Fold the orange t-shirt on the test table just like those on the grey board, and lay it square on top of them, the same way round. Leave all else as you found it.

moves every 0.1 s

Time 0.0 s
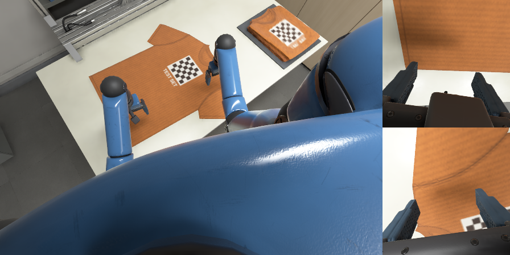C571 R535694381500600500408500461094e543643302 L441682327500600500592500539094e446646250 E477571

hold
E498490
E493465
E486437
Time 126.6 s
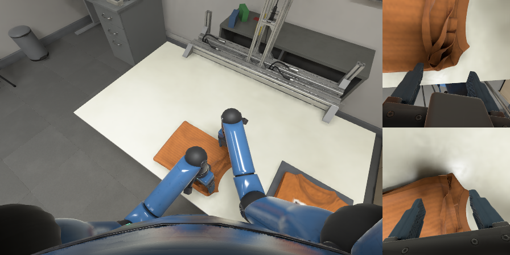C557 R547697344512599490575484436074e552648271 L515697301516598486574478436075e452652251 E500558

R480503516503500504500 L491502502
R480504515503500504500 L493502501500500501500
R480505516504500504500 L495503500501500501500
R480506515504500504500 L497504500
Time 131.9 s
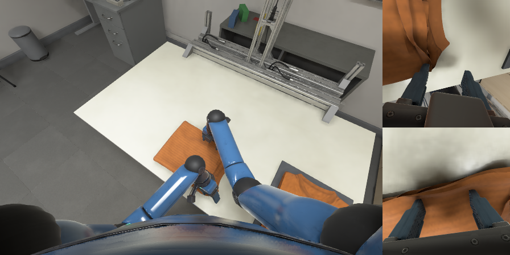C557 R528711358501600501576500435074e547645281 L525706290533590472568457441057e450652249 E500558

L507499495498500497500
L507497494498500498500
L507496494498500498500
L505495496
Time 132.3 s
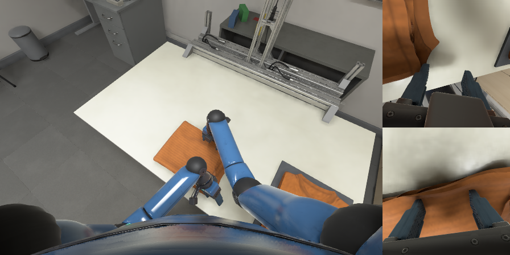C557 R528711358501600501576500435074e547645281 L528705287536588469567453443057e450652249 E500558

L502494499499500499500
L500493500
L500492501
L500492500
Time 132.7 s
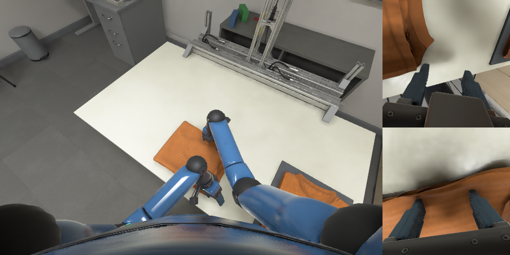C557 R528711358501600501576500435074e547645281 L528702287537588469566452443057e450652249 E500558

L500491500
L500490501
L500490501
L499491501
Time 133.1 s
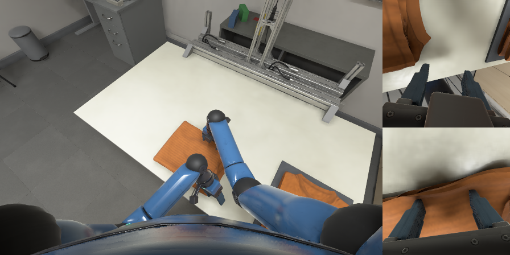C557 R528711358501600501576500435074e547645281 L528697287537588469566452443057e450652249 E500558

L499492501
L500494501
hold
L500500500
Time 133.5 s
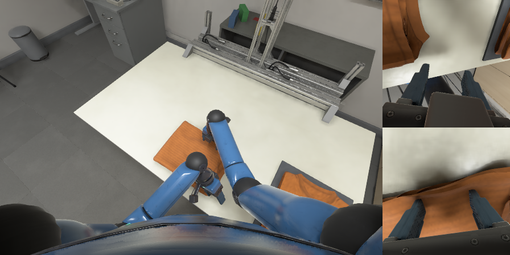C557 R528711358501600501576500435074e547645281 L528695287537588469566452443057e451652249 E500558

hold
hold
R500498499e500495500 L500495500e500495500
R500490499e500486500 L500487501e500486500
R500483500e500480501 L500481501e500480500
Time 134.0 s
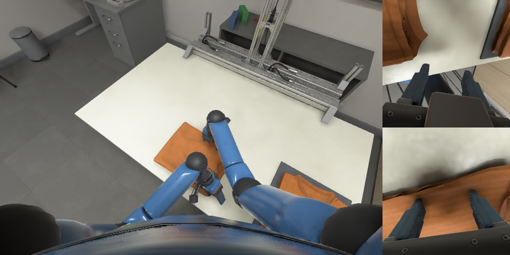C557 R528712358501600500576499435074e547646280 L528695287537587468566452443057e451653249 E500558

R500480500e500479501 L500479500e500479500
R500483500e500482500 L500483499e500482500
R500490499e500490500 L500491499e500490500
R500497500
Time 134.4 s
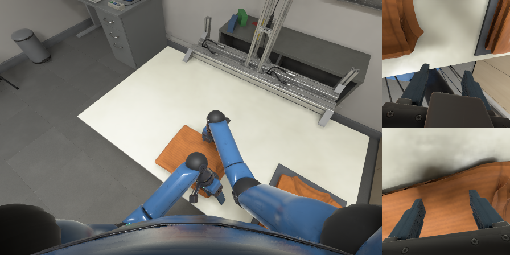C557 R528712358501600500576499435074e547644281 L528695287537588469566452443057e451652249 E500558

hold
hold
hold
R503499497498499498500 L497502502
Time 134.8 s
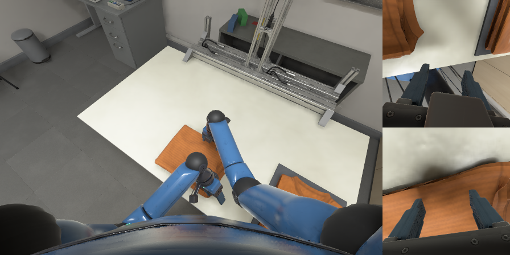C557 R529712358501600500576499435074e547644281 L528695287537588468566452443057e451652249 E500558

R506498494496499496503 L493505505500499500504
R507497493495498494500 L490506507500498500500
R508497493495498493495 L489507508500497500500
R509497492495498492500 L488508509
